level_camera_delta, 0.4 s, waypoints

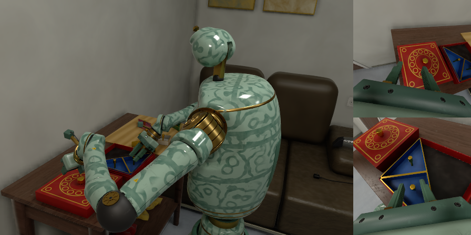R -154 712 1247, -62 71 -33, -47 -1 88, 40. L -332 591 927, -49 72 50, 72 1 70, 50. Base. Camera 1529, 2 37 93, 100 -6 0

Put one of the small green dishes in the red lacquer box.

R519456543501515499500 L500500500
